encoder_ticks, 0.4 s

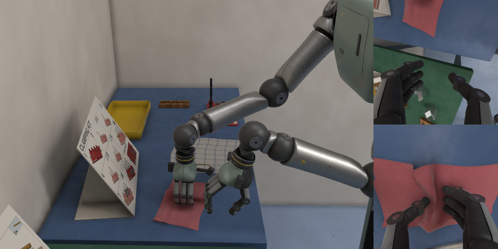R joints 38 -10 -18 44 -27 -81 -31, 615 -11 858, 0 1 -100, 20 98 1, 25, tips 0 -21 143, 23 22 145, 0 22 145, -23 22 146. L joints 1 1 -4 116 5 -97 -1, 520 216 986, 33 -2 -94, -94 1 -33, 50, tips 0 35 145, 23 -33 147, 0 -33 147, -23 -33 147. Torso joints 904. Base. Camera 633 1168 1699, -2 -90 -43, -100 3 -2
2479,1932,1839,2547,1735,1122,1697,25,0,-21,143,23,22,145,0,22,145,-23,22,146,2058,2062,1998,3368,2105,940,2035,50,0,35,145,23,-33,147,0,-33,147,-23,-33,147,904,0,0,2048

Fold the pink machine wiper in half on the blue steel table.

2478,1934,1836,2536,1738,1133,1695,0,0,-10,141,23,14,144,0,14,144,-23,13,145,2059,2062,1998,3368,2105,939,2035,50,0,35,145,23,-33,147,0,-33,147,-23,-33,146,904,0,0,2048
